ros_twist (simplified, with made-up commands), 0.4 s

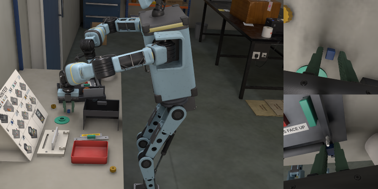R 399 -154 96, -24 -6 -97, 21 -98 1, 15. L 524 183 20, 0 0 -100, -100 -5 0, 32. Base. Camera 283 1873 959, -9 -89 -44, -100 6 7

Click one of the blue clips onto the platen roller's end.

right_twist: {linear: {x: 0.000, y: 0.000, z: -0.013}, angular: {x: 0.00, y: 0.00, z: 0.00}}
right_gripper: {position: 0.000}
left_twist: {linear: {x: 0.000, y: 0.000, z: 0.000}, angular: {x: 0.00, y: 0.00, z: 0.00}}
left_gripper: {position: 0.032}
cmd_vel: {linear: {x: 0.000, y: 0.000}, angular: {z: 0.000}}
